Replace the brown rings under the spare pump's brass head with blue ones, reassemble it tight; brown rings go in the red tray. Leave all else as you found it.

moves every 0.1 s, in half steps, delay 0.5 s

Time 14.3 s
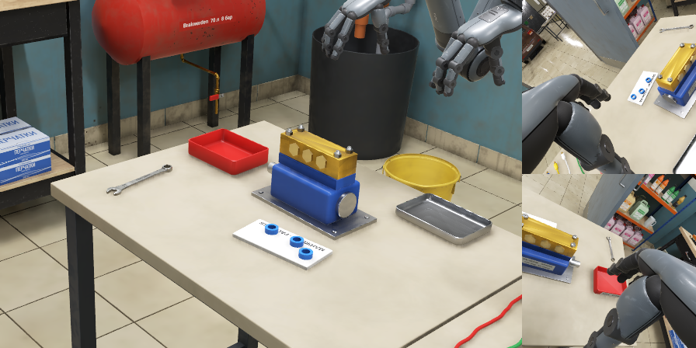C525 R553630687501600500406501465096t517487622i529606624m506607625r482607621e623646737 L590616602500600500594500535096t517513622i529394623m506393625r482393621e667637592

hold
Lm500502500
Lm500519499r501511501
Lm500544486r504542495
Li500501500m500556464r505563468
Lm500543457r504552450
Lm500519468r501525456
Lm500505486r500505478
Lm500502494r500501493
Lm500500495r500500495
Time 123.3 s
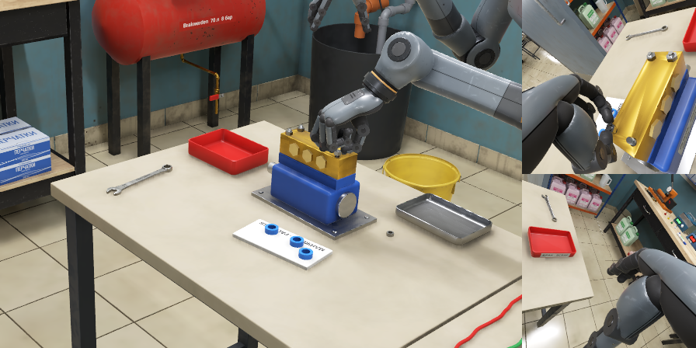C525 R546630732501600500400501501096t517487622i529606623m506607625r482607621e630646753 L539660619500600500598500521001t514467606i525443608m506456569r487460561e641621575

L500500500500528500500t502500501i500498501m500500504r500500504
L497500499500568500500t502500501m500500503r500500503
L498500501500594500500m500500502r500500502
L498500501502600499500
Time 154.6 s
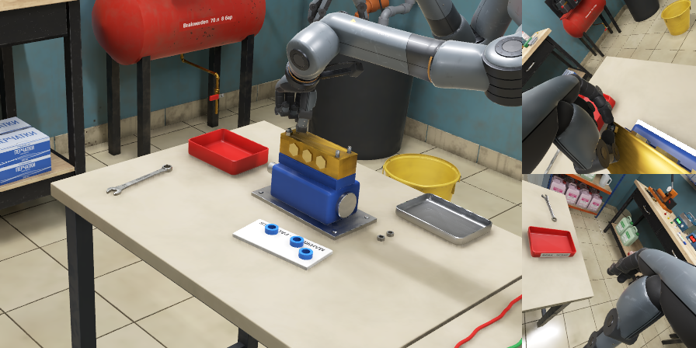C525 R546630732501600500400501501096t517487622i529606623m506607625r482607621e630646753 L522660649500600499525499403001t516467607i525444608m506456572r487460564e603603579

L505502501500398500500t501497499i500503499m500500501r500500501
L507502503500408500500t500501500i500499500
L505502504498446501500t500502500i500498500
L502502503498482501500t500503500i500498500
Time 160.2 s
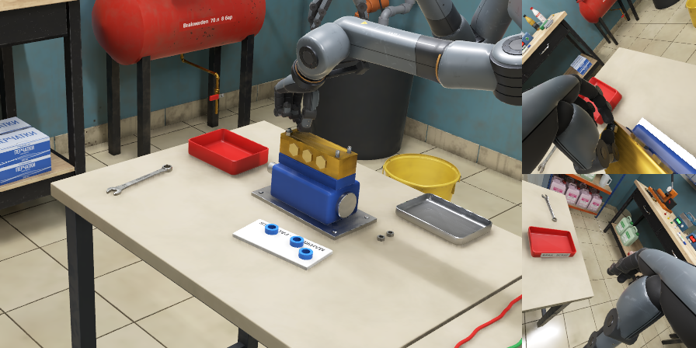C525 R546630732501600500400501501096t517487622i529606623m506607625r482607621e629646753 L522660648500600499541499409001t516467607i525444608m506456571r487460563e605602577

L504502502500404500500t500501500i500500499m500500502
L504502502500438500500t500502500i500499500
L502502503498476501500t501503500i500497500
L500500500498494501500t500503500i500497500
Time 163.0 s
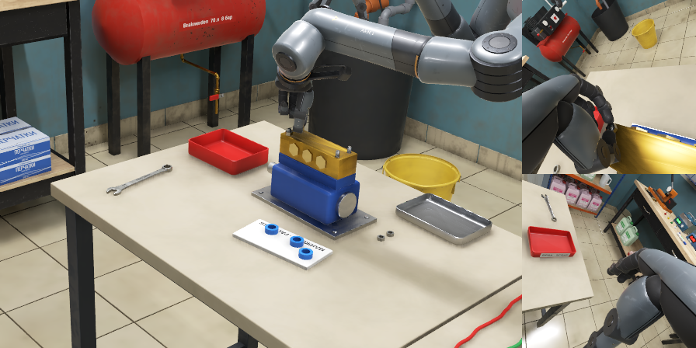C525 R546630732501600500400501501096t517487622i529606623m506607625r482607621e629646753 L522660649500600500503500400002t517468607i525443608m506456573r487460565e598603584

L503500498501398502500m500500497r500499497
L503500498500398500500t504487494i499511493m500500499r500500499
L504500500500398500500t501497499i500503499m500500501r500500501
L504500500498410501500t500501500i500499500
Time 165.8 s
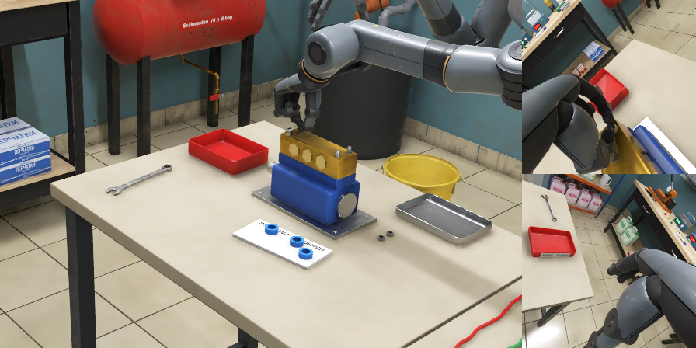C525 R547630732501600500400501501096t517487622i529606623m506607625r482607621e629646753 L522660648501600499562499422000t517467607i525444609m506456569r487460562e608604576

L504502502498436501500t500502500
L502502503498472501500t500503500i500498500
Lt500503500i500497500
Lt501505500i501494500m500500501
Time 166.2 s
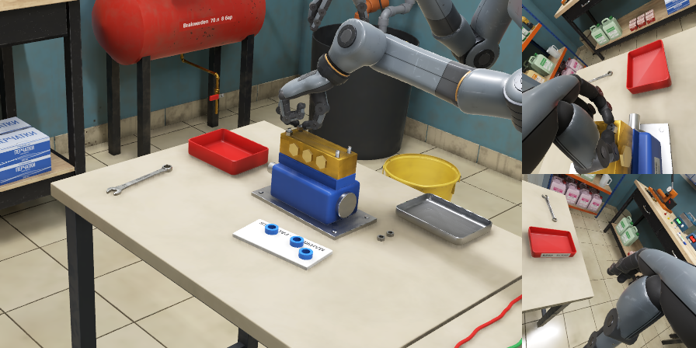C525 R546630732501600500400501501096t517487622i529606623m506607625r482607621e629646753 L523660647501600500599499484000t516467608i525444609m506456566r487460558e613616581

Lt501503500m500500504r500500503
Lt501501500m500500505r500500505
L500500500500504500500m500500505r500500505
L498500501500538500500
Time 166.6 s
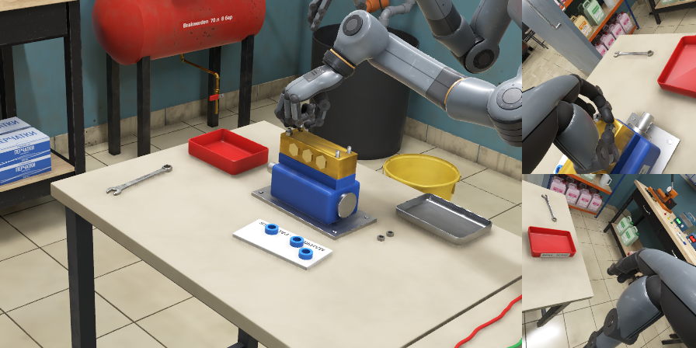C525 R546630732501600500400501501096t517487622i529606623m506607625r482607621e629646753 L523660648500600500595500531002t516468608i525442609m506456568r487460560e610624590

L497500499500576500500m500500502r500500502
L499500498502596499500e516440437
L500500500502602499500
L497498502503602501500
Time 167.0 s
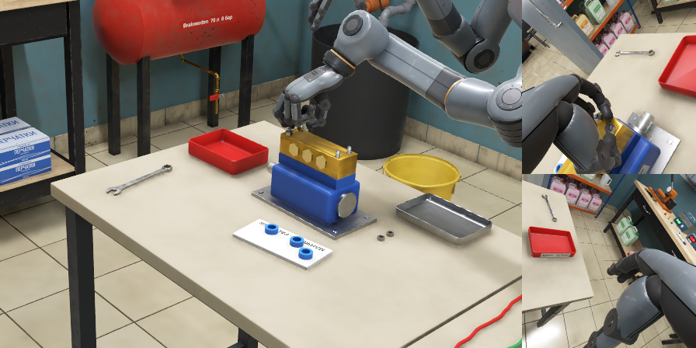C525 R546630732501600500400501501096t517487622i529606623m506607625r482607621e630646753 L523660648500600500595500531009t517472607i525437609m506456570r487460562e610624591

L498498504503598501500t500499500i500502500
L498498504503596501500t500495500i499505500
L497498502502592499500
L498496501502596499500i499505500
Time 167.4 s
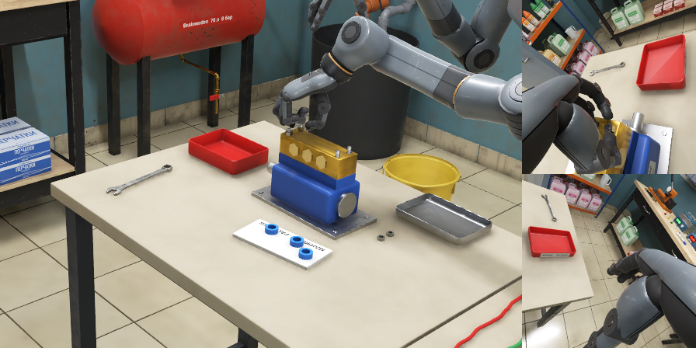C525 R547630732501600500400501501096t517487622i529606623m506607625r482607621e630646753 L523661648501600499599499485008t517471607i525436609m506456574r487460566e613617582

L500496504503600501500t500503500i499505500
L501496506504576500500t501499498i500505497
L502498503502538499500t501491495i499510493m500500497r500500497
L502500499499484498500t503483492i499514489
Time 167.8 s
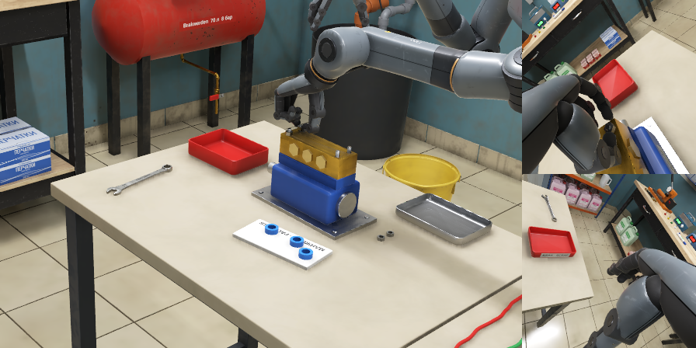C525 R546630732500600500400500501096t517487622i529606623m506607625r482607621e630646753 L522661648500600499563499423006t517470607i525438609m506456574r487460567e608603576

L501500497499432498500m500500497r500500497
L501502495500406500500t503482492i499516490m500500497r500500497
L502502496500404500500i499517489m500500497r500500497e559524469
L502502499500404500500t504482491m500500497r500500497e554548489
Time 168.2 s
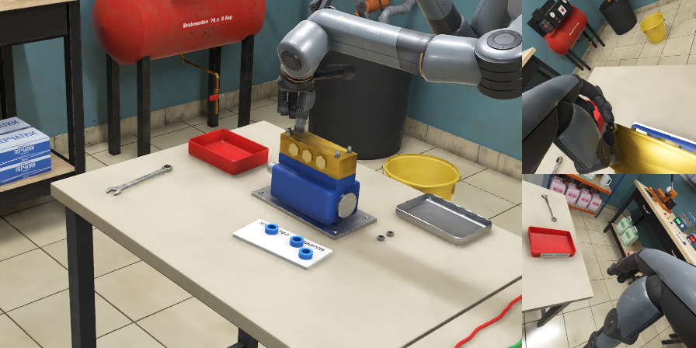C525 R546630732501600500400501501096t517487622i529606623m506607625r482607621e630646753 L522660649500600500503500400003t517469607i525443609m506456574r487460567e597601583

L502502499500404500500m500500497r500500497
L502502499500402500500
L503502498500400500500m500500497r500499497
L504502500498398501500t503490495i499510494m500500499r500500499
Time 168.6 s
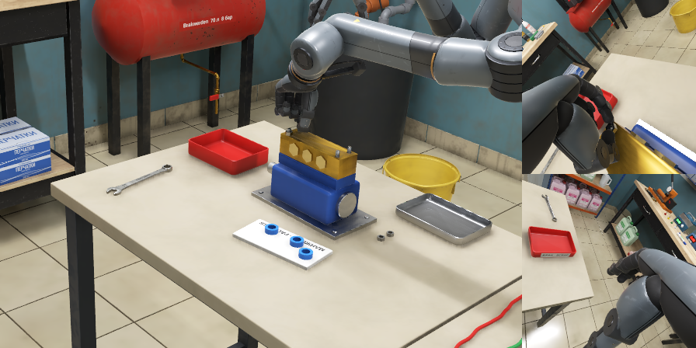C525 R547630732501600500400501501096t517487622i529606623m506607625r482607621e630646753 L522660648500600499540499408001t516467607i525443609m506456571r487460563e603601578

L504500500498400501500t500499500i500501500m500500501r500500501
L503500501500418500500t500501500i500499500
L503500501500454500500t500502500i500498500
L501502502498504501500t500503500i500497500
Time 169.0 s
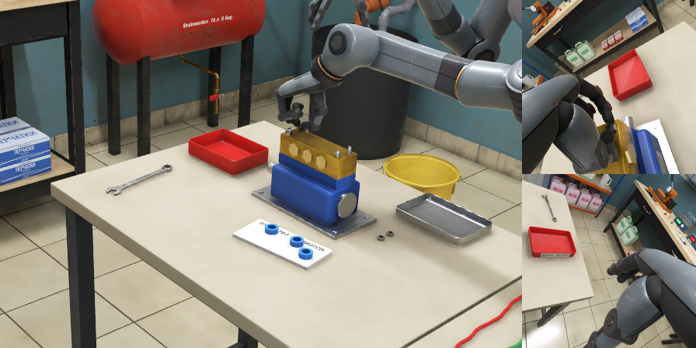C525 R546630732501600500400501501096t517487622i529606623m506607625r482607621e630646753 L522660648501600500590499457001t515467607i525443609m506456567r487460559e612611578

L497502499498556501500t501504500i501495500m500500501r500500501
L497502499500590500500i501495500m500500504r500500504
L498500501502602499500t502502500m500500505r500500505
L498498501502600499500m500500505r500500505
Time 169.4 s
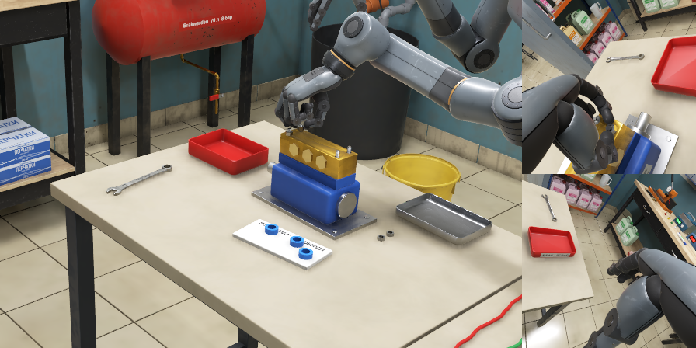C525 R546630732501600500400501501096t517487622i529606623m506607625r482607621e630646753 L523660647500600501597499525001t514467608i525443609m506456567r487459559e611623589

L497496502501598502500m500500504
L497498502503598501500t501496500i500505500r500500502
L497498502502596499500t501495500
L497498502502598499500i499505499r500500501
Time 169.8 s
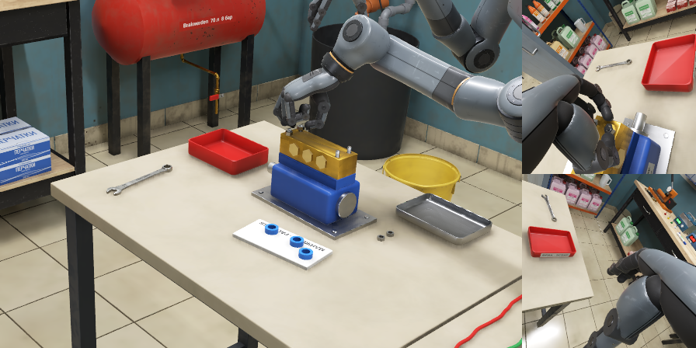C525 R546630732501600500400501501096t517487622i529606623m506607625r482607621e630646753 L523661648500600500600500494007t515471607i525438609m506456569r487459561e613619584

L500498504502600499500t500498500i499506499
L501496506503590501500t500502500i500502499
L500496504503554501500t501495497i500508496m500500498r500500498
L501496502502506499500t502487493i499513491m500500497r500500497
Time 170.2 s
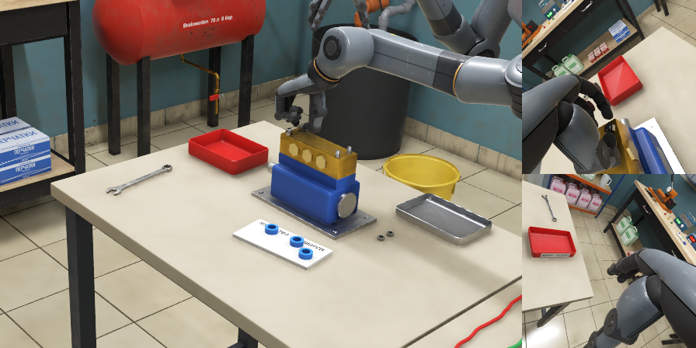C525 R546630732500600500400500501096t517487622i529606623m506607625r482607621e630646753 L523661648500600499576499435009t517472607i525436609m506456574r487460565e610606576

L502498499499452498500t502486493
L502500496499414498500t502489495i499510495m500500497r500500497
L502500496500402500500t502488495i499511494m500500497r500500497e556510461
L503500498500402500500t503486493i499513492m500500497e556536480
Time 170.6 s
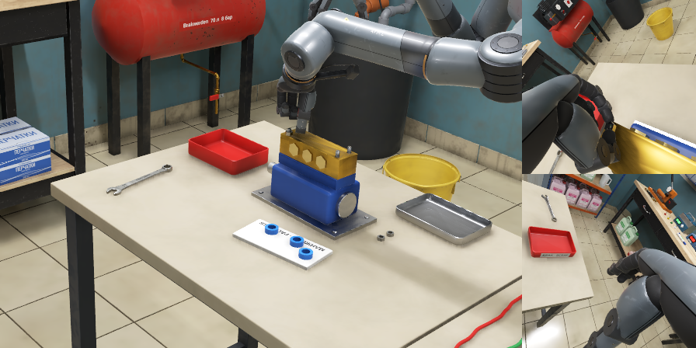C525 R546630732500600500400500501096t517487622i529606623m506607625r482607621e630646753 L522661648500600499514499401002t517467608i525442609m506456575r487460566e598602583

L503500498500402500500t504484492i499515491m500500497r500500497
L504500500501402502500t504482490i499517489m500500497
L504500500501402502500m500500497r500499497
L504502500500400500500t503486493i499514492r500500498
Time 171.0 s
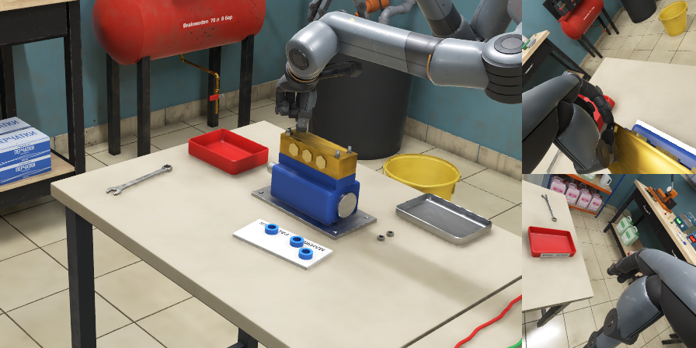C525 R546630732501600500400501501096t517487622i529606623m506607625r482607621e630646753 L522660648500600499533499405001t517467607i525443608m506456571r487459563e603602579

L505500501500398500500t501495498i499505498m500500501r500500501
L504500502500404500500t500501500i500499500m500500502
L504500502498438501500t500502500
L502500503498476501500t501503500i500497500
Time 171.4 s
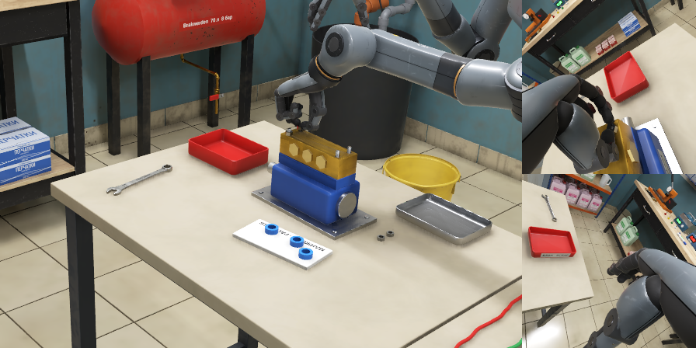C525 R546630732501600500400501501096t517487622i529606623m506607625r482607621e630646753 L522660648501600499582499443000t516467607i525443609m506456568r487459560e612611578

Lt500503500i500497500
Lt501505500i501494500m500500502r500500502
Lt501503500m500500504r500501504
Lm500500505r500501505
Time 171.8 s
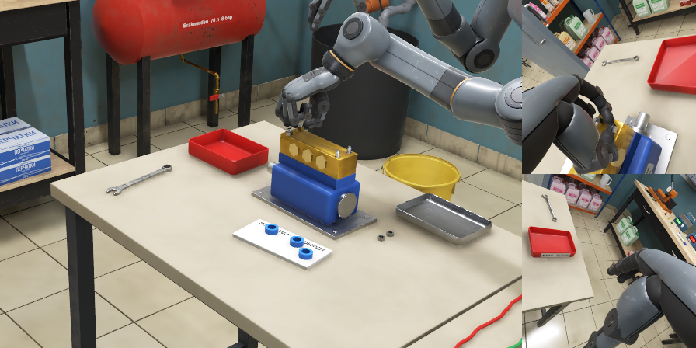C525 R546630732501600500400501501096t517487622i529606623m506607625r482607621e630646753 L523660647501600500599499513000t516466607i525443609m506456567r487459559e612623589

Lm500500505r500500504
Lr500500503
L500500500500522500500
L498502501500562500500r500500501
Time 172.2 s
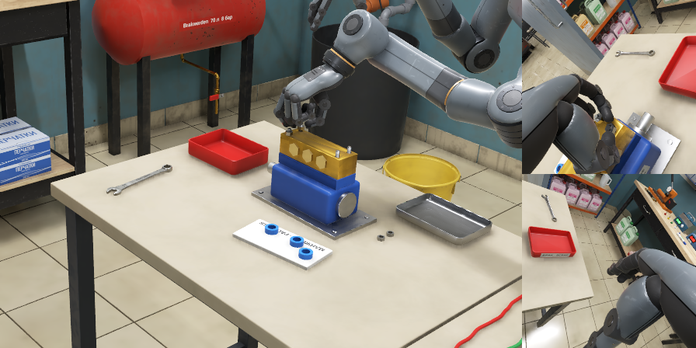C525 R546630732501600500400501501096t517487622i529606623m506607625r482607621e630646753 L523660648500600500595500531006t516470607i525440609m506456568r487459560e611625591

L497502499500590500500
L497498499503600501500
L497498499503602501500
L497498502503602501500
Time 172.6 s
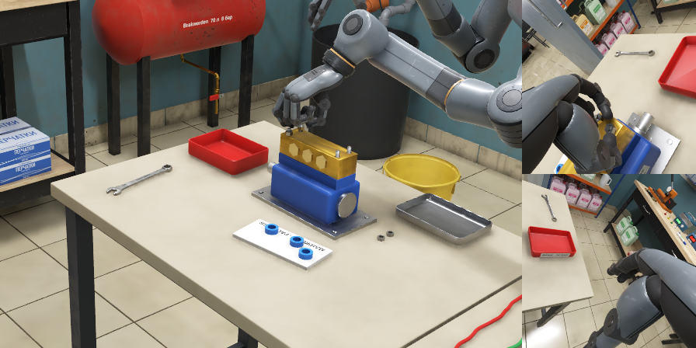C525 R546630732501600500400501501096t517487622i529606623m506607625r482607621e630646753 L523660648500600500595500531009t517472607i525436609m506456574r487460566e611625591

L498498504502600499500t500495500i499505500
L497496502502598499500
L498498501502598499500i499505500
L499496505503600501500i499505500
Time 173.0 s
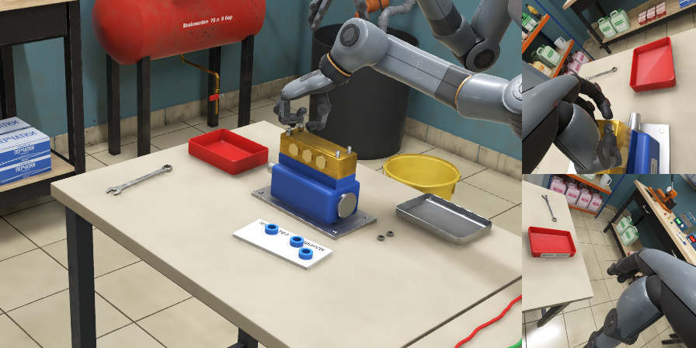C525 R547630732501600500400501501096t517487622i529606623m506607625r482607621e630646753 L523661648501600499596499473009t517472607i525436609m506456574r487460567e613617581

L500496504503584501500t501501499i500503498
L500496504502546499500t501493496i499509494m500500498r500500498
L500498500501496497500t502486492i499514490m500500497r500500497
L501500497499442498500t502483492i499515491
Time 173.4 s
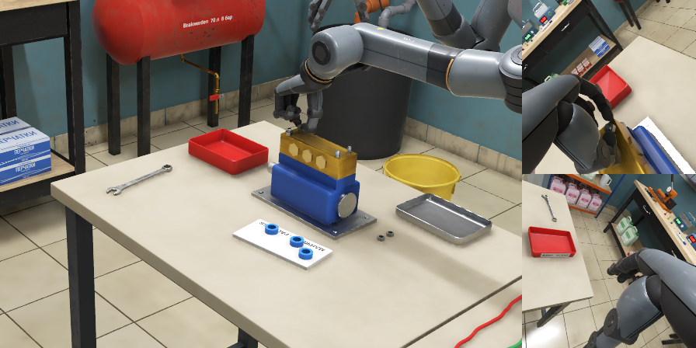C525 R546630732500600500400500501096t517487622i529606623m506607625r482607621e630646753 L522661648501600499553498415004t517469607i525440609m506456574r487460567e607604577

L501500495498408501500i499515491m500500497r500500497
L502500496500402500500t503482492i499516491m500500497r500500497e560518464
L502502496502402499500t505482491i499517490m500500497e556544485
L502502499500400500500i499517489m500500497r500500497
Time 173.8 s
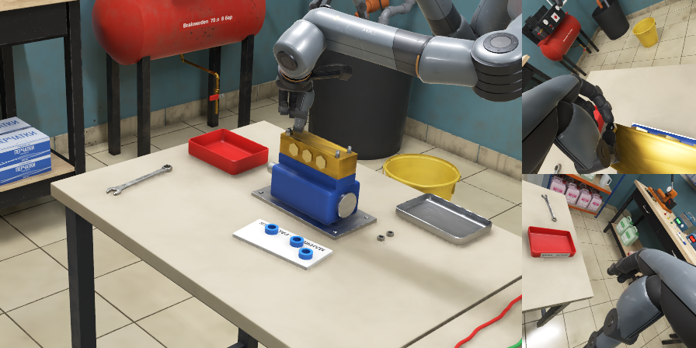C525 R546630732501600500400501501096t517487622i529606623m506607625r482607621e630646753 L522660649500600500499500400002t517468607i525443608m506456574r487460566e597603584

L503502498498398501500t506482490m500500497
L504502500501400502500
L504502500501398502500t503488494i499511494
L504502500500398500500t501498499i500502499m500500501r500500501
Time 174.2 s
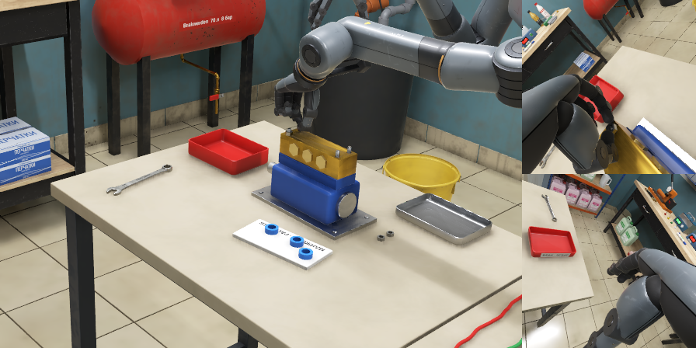C525 R547630732501600500400501501096t517487622i529606623m506607625r482607621e630646753 L522660648500600499552499415001t515467607i525443609m506456570r487460562e606604577

L505500501500412500500t500501500i500499500m500500502
L504500502498452501500t500502500i500498500
L501502502497500499500t500503500i500498500
L497502499499550498500t500504500i500497500
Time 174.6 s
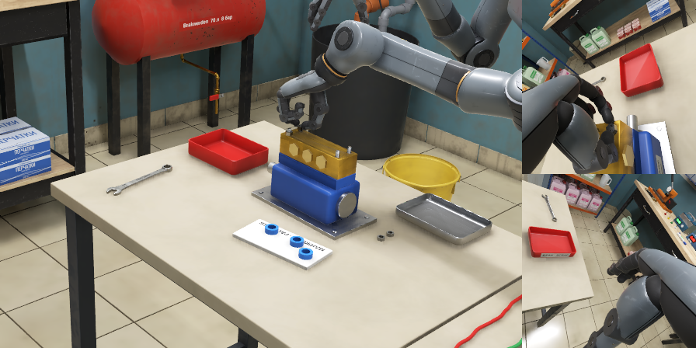C525 R546630732501600500400501501096t517487622i529606623m506607625r482607621e629646753 L522660648501600500596499472001t515467608i525443609m506456567r487460559e613616580

L497500499502586499500t501504500i501494500m500500502r500500502
L497498499503600501500t502502500m500500504r500500504
L498500501501602502500i500497500m500500505r500500505
L498498504501602502500m500500504r500500504
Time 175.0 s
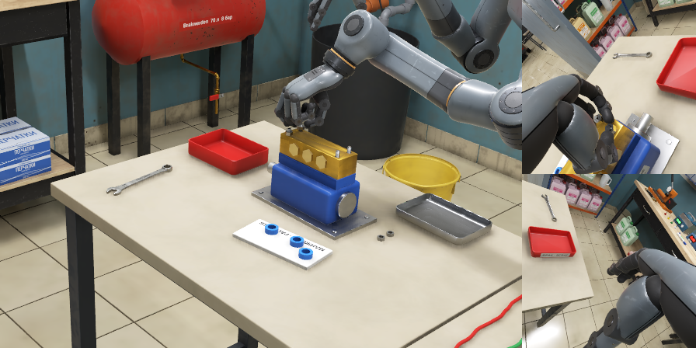C525 R546630732501600500400501501096t517487622i529606623m506607625r482607621e629646753 L523660648500600501596500528002t515467607i525442609m506456568r487460560e612626591

L498498504502602499500t501496500i500505500m500500503r500500503
L498498501502598499500t501495500
L498498501503598501500i500505500
L499498503502600499500i499505500
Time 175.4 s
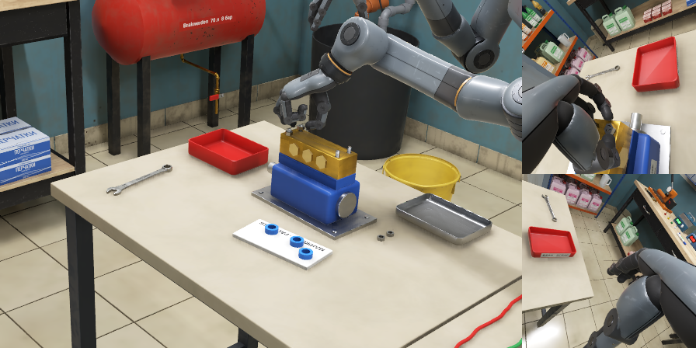C525 R547630732501600500400501501096t517487622i529606623m506607625r482607621e629646753 L523660648501600500597499477009t516472607i525437609m506456570r487460562e614618582

L500496507502590499500t500502500i500502499
L500496504502554499500t501495497i500508495m500500498r500500498
L501498502502506499500t502488493i499513491m500500497r500500497
L501500497500452500500t502486493i499512492
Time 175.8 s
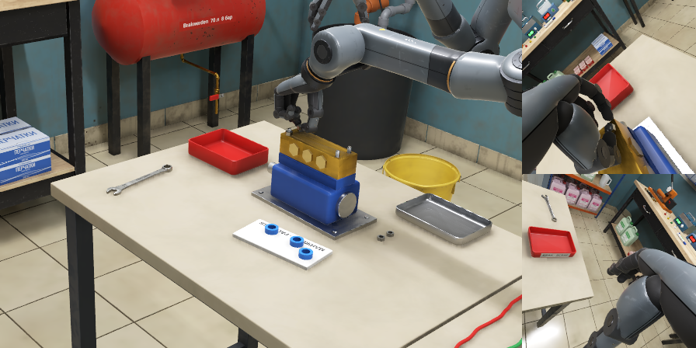C525 R546630732500600500400500501096t517487622i529606623m506607625r482607621e629646753 L522660648500600499556499417005t517469608i525440609m506456575r487460567e607605577

L501500495499414498500t502489495i499510494m500500497r500500497
L502502496499402498500t503485493i499514492m500500497r500500497
L503502498500402500500t504483492i499516491m500500497r500500497
L503502498501404502500t504482491i499516490m500500497r500500497e545534489
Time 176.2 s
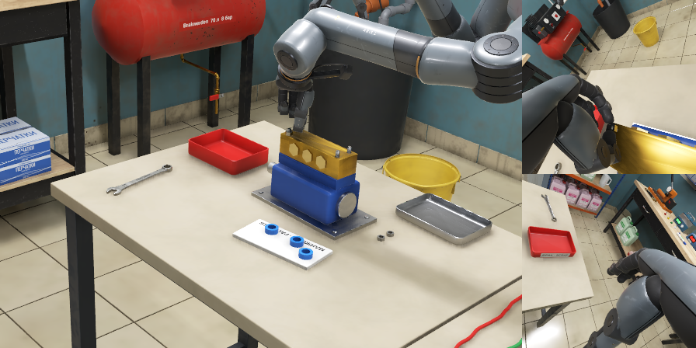C525 R546630732501600500400501501096t517487622i529606623m506607625r482607621e629646753 L522660649500600499500499400002t517468607i525443608m506456574r487460567e597604584

L506502499501404502500i499517489m500500497r500500497
L507502500500400500500m500500497
L505502501500398500500t503486493i499513492
L505502501500398500500t501495498i500505498m500500501r500500501
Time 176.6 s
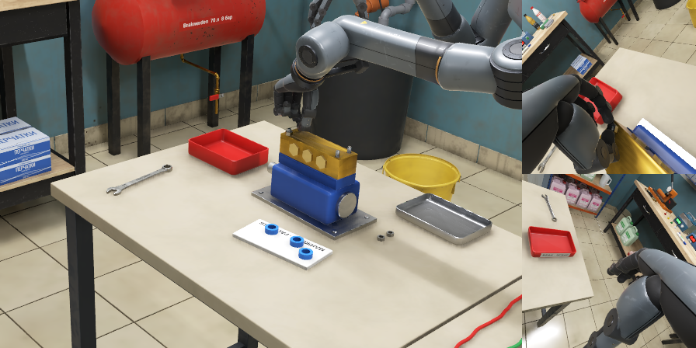C525 R547630732501600500400501501096t517487622i529606623m506607625r482607621e629646753 L522660648501600499549499413001t516467607i525444608m506456570r487460563e605604578

L507502503501404502500t500501500i500499500m500500502
L505502504500438500500t500502500
Lt500503500i500498500
L500500500498496501500t500504500i500497500
